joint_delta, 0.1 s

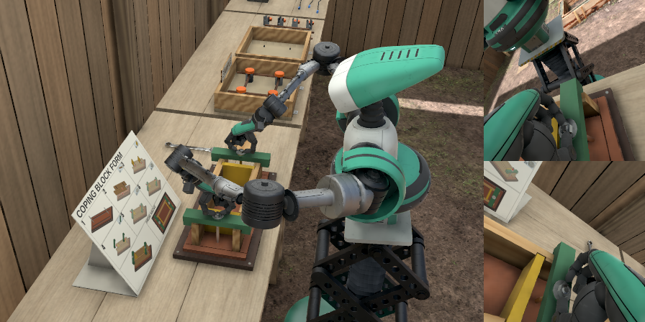R joints 118 62 -112 135 57 -76 87, 440 -170 129, 0 -1 -100, 99 -14 0, 14, tips 17 27 106, 17 68 108, 6 43 73, -10 41 63, -21 39 56. L joints 110 40 -109 85 133 -99 -118, 439 171 130, 0 0 -100, 94 34 0, 5, tips 18 -32 107, 18 -59 109, 6 -45 62, -10 -43 56, -22 -42 51. Torso joints 248. Base. Camera 156 1352 1148, 15 -81 -56, -98 -20 3

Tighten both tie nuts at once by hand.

R500499500500500500500499t500500500i500498500m500500501r500500501l501499503 L500502500501500501500495t502476484i506524481m500500500r500500500l501501501 B500500500
